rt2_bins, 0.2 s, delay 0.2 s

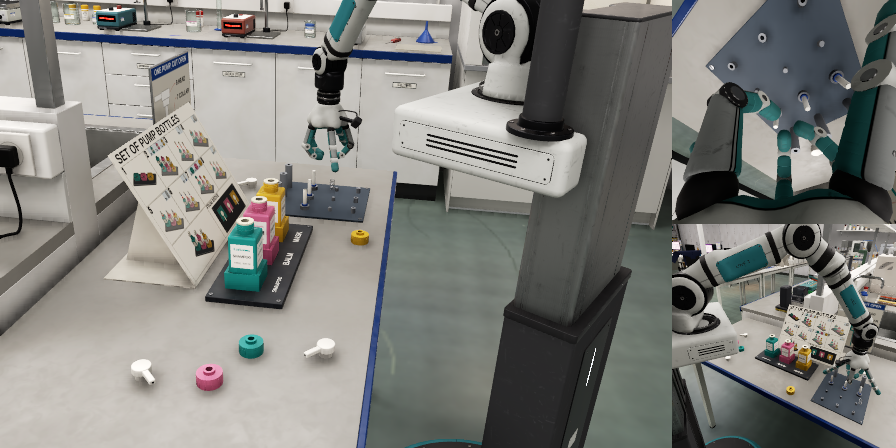R 628 -192 109, 0 1 -100, 85 53 0, 24, tips 0 -20 133, 113 -37 129, 12 16 133, -12 17 132, -112 -36 130. Base. Camera -357 1007 633, 56 -71 -42, -77 -63 4

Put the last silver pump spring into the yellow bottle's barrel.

0 134 114 109 128 128 142 217 128 128 128 128 128 128 128 128 128 128 128 128 128 128 128 128 128 128
